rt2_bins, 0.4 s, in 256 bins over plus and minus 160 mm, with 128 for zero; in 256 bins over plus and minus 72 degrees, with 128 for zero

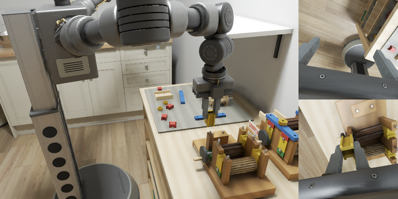R 431 -529 199, 1 2 -100, 98 -22 0, 23. L 551 310 220, 0 0 -100, 0 -100 0, 110. Base. Camera 68 -1049 575, 27 85 -46, 95 -32 -5

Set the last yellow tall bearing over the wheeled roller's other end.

0 126 109 108 128 128 133 255 128 128 128 128 128 128 0 128 128 128
